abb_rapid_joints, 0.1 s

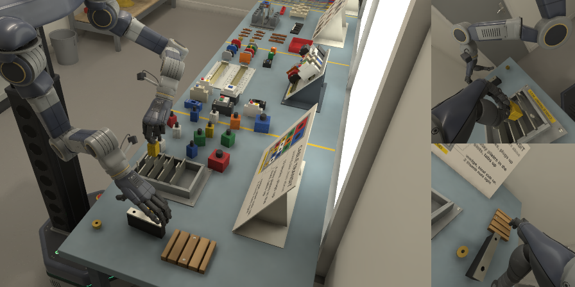R joints -15 16 38 107 -2 -83 -22, 480 -314 98, -1 -9 -100, 100 -10 0, 96, tips 15 -36 106, 21 130 107, 4 130 108, -12 131 105, -31 124 85. L joints 25 56 -77 97 76 -70 -30, 389 -56 151, -1 -5 -100, 5 100 -5, 5, tips 15 -37 124, 24 -56 126, 6 -57 125, -10 -42 56, -22 -42 51. Torso joints 637. Base. Camera 877 -953 960, -22 74 -63, 95 32 5
T_ROB_R: MoveAbsJ [-15.4,16.0,38.4,106.5,-2.1,-82.6,-21.7], vmax, fine, tool0;
T_ROB_R: g_MoveTo 96.0;
T_ROB_R: Set_thumb [14.9,-36.1,105.8];
T_ROB_R: Set_index [20.9,129.5,107.0];
T_ROB_R: Set_middle [4.0,130.4,108.4];
T_ROB_R: Set_ring [-12.4,131.0,104.9];
T_ROB_R: Set_little [-30.7,123.9,84.8];
T_ROB_L: MoveAbsJ [25.0,56.2,-77.2,97.0,76.3,-69.6,-30.0], vmax, fine, tool0;
T_ROB_L: g_MoveTo 5.0;
T_ROB_L: Set_thumb [14.9,-36.8,124.3];
T_ROB_L: Set_index [24.3,-56.2,126.2];
T_ROB_L: Set_middle [6.2,-57.4,125.1];
T_ROB_L: Set_ring [-10.3,-42.0,56.1];
T_ROB_L: Set_little [-22.0,-42.0,50.8];
Set_torso [637.4];
Set_base [0.0,0.0,0.0];

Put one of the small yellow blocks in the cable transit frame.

T_ROB_R: Set_thumb [15.0,-35.6,106.5];
T_ROB_R: Set_index [20.8,129.5,107.1];
T_ROB_R: Set_middle [4.0,130.2,108.1];
T_ROB_R: Set_ring [-12.3,131.2,104.8];
T_ROB_R: Set_little [-30.8,124.5,84.1];
T_ROB_L: MoveAbsJ [25.4,55.0,-77.8,96.1,76.2,-69.1,-31.6], vmax, fine, tool0;
T_ROB_L: g_MoveTo 0.0;
T_ROB_L: Set_thumb [16.3,-47.2,121.1];
T_ROB_L: Set_index [22.4,-49.1,123.9];
T_ROB_L: Set_middle [6.1,-52.5,123.1];
T_ROB_L: Set_ring [-10.1,-41.8,56.4];
T_ROB_L: Set_little [-21.6,-42.0,50.6];
Set_base [0.0,-0.1,0.0];
